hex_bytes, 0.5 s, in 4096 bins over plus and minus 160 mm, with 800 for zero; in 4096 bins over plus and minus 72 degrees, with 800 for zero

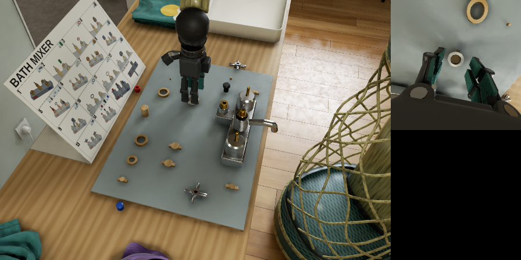R -4 735 751, 0 100 0, 26 0 97, 54. Camera 797, 0 78 63, 100 0 0

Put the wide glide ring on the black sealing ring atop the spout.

7FE7F793280080080084F
